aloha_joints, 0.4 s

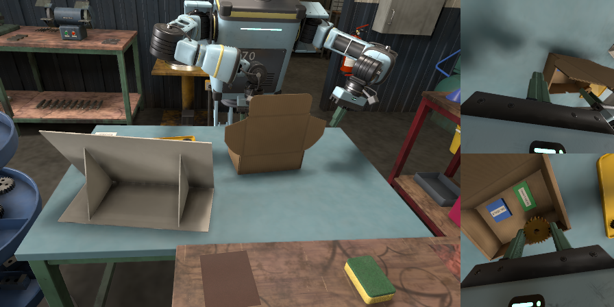R joints 109 26 -106 112 79 -76 97, 423 -85 120, 11 -2 -99, -16 -99 0, 50. L joints 90 47 -71 98 90 -83 53, 505 198 176, 1 -31 -95, 6 -95 31, 0. Torso joints 471. Base. Camera 1366 -362 627, -83 18 -53, 18 98 6
[1.565, 0.812, -1.242, 1.717, 1.565, -1.445, 0.920, 0.00, 1.902, 0.461, -1.854, 1.953, 1.372, -1.325, 1.690, 0.46, 0.471, 0.000, 0.000, 0.000]

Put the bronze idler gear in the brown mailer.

[1.565, 0.810, -1.242, 1.715, 1.566, -1.446, 0.920, 0.00, 1.845, 0.218, -1.847, 1.760, 1.370, -1.297, 1.563, 0.37, 0.471, 0.000, 0.000, -0.001]
